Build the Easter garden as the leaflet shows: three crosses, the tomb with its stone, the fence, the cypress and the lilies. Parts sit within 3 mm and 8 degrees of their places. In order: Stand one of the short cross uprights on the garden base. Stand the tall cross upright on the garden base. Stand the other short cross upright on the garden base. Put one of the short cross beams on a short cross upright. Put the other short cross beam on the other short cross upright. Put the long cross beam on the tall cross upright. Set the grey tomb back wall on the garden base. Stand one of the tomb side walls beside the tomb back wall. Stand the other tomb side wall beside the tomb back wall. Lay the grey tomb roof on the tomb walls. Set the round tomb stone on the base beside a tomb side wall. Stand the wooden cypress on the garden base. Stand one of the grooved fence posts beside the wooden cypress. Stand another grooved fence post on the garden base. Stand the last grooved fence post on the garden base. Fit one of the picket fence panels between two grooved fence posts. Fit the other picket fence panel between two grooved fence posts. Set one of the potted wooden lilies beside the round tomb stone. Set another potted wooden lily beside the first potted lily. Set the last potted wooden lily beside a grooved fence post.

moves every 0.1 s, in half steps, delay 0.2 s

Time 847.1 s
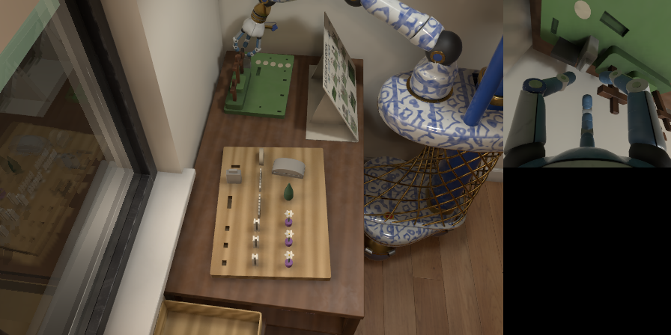C552 R484789625461592500484493402042t500471647i525515647m475515647e583712596

R496454439486532502500
R498462438485534500500
R497468436485534500500
R497474436485534500500
R497478436486534502500
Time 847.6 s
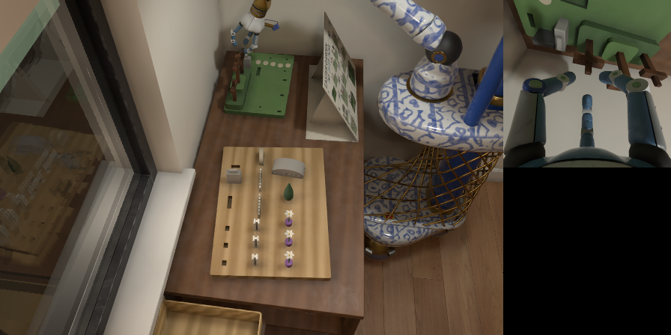C552 R483775610460592500458482411042t500471647i525515647m475515647e585699587

R495480437486534502500
R496482439486534502500
R496488439483534501500
R498494438483534501500
R498500438486534502500
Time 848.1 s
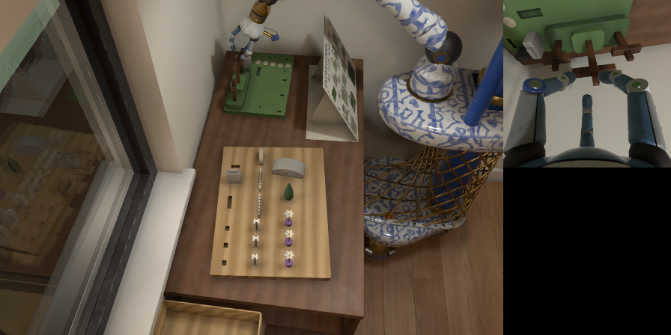C552 R482769594458591501433470432042t500471647i525515647m475515647e586691577

R495504437486534502500
R497510436486534502500
R496512439486534502500
R498510438484534503500
R497512436484534503500
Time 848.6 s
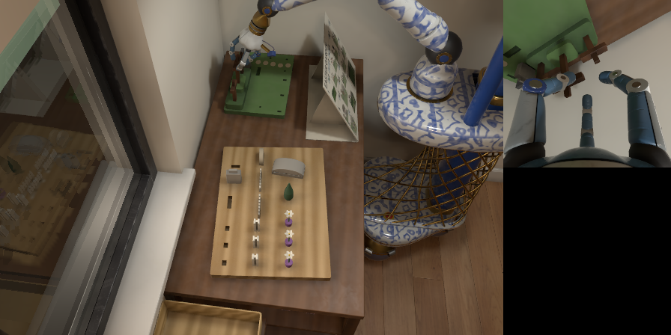C552 R482770577457590501417461461042t500471647i525515647m475514647e585688566

R495512437484534503500
R495512437483532501500
R498512438483532501500
R498512438486534502500
R496510439486534502500
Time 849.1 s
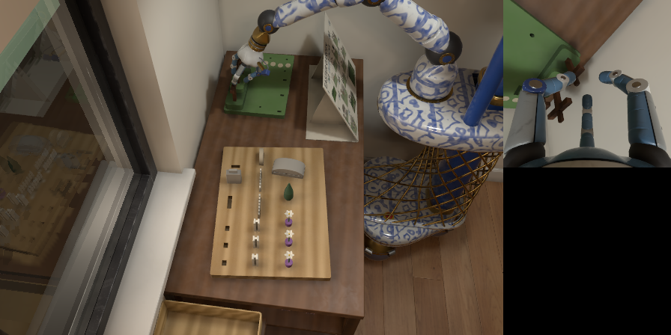C552 R481773560456590501410456495042t500471647i525515647m475514647e584687555

R495510437484534503500
R496512439484534503500
R498512438484534503500
R498512438484532503500
R496510439484532503500
